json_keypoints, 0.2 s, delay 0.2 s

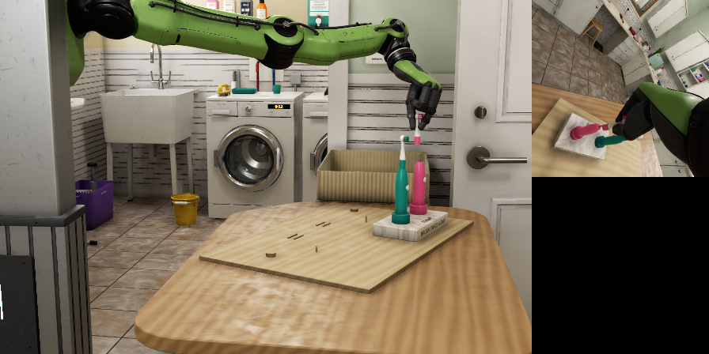R 222 -785 1092, -28 16 -95, -62 -78 5, 0, tips 15 36 124, 16 55 125, 6 44 67, -10 41 60. Base. Camera -1432 -641 1292, 98 11 -19, 11 -99 -1
{"arm": {"points": [255.0, -804.2, 1205.5, 228.2, -777.5, 1091.2, 215.7, -793.0, 1092.2], "thumb": [15.4, 36.0, 124.3], "index": [16.2, 54.6, 125.4], "middle": [6.4, 43.9, 67.4], "ring": [-9.8, 41.3, 60.0]}, "base": [0.0, 0.0, 0.000]}

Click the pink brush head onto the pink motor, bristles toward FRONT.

{"arm": {"points": [238.0, -811.0, 1203.4, 218.0, -783.2, 1088.0, 204.6, -798.0, 1088.5], "thumb": [15.8, 40.4, 122.7], "index": [16.9, 51.1, 124.9], "middle": [6.3, 43.8, 68.0], "ring": [-9.8, 41.3, 59.9]}, "base": [0.1, 0.0, 0.000]}
